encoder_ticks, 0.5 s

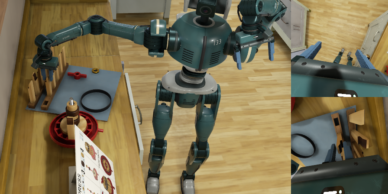R joints 99 116 -94 74 -96 93 -35, 140 -734 1065, 0 -1 -100, -12 -99 1, 24. L joints 153 3 -129 53 -45 111 -139, 459 126 1473, 18 30 -94, 20 -94 -26, 110. Torso joints 503. Base. Camera 1539 -312 2239, -74 4 -67, -1 100 7
3180,3373,981,2889,960,3105,1646,24,3792,2086,581,2657,1531,3310,471,110,503,0,0,2048

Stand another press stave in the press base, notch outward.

3180,3373,981,2889,960,3105,1645,0,3792,2085,581,2657,1531,3310,471,110,503,0,0,2048
